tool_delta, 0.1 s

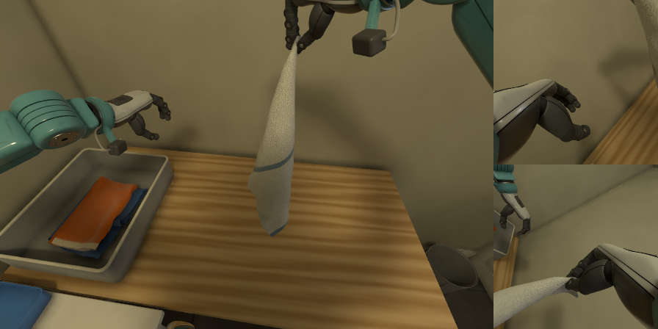R 84 119 408, -7 84 54, -69 -44 58, 0, tips 16 38 125, 22 51 126, 5 50 125. L -213 315 439, 18 89 42, -34 46 -82, 40, tips 15 -19 124, 21 -74 125, 4 -75 125. Base. Head 6 46. Camera 768, 0 72 70, 100 0 0

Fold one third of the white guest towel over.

R506495496496507487500t503532485i497479490m500491495 L508507509502500501499t500500500i500500500m500500500 B500500500 E500500
